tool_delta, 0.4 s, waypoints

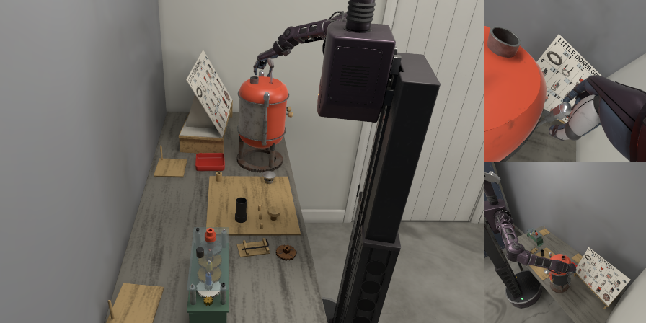R 103 622 1731, -10 99 2, -98 -10 18, 28, tips 12 11 105, 12 67 105, 6 36 62, -8 34 55, -18 33 50. Base. Camera 983, 1 52 85, 100 -3 0

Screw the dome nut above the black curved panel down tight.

R500501498512500498499t500500500i500500500m500500500r500500500l500500500 B500500500
